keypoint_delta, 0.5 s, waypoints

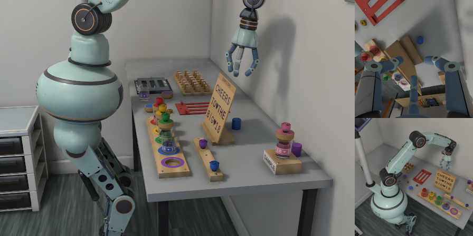R 218 370 1392, -16 99 -3, 65 8 -76, 52, tips 0 -34 147, 29 17 147, -30 17 147. Base. Camera 594, 0 37 93, 100 -1 0

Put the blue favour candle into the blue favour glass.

R507677507504500499495500503t500500500i500500500m500500500 B500500500
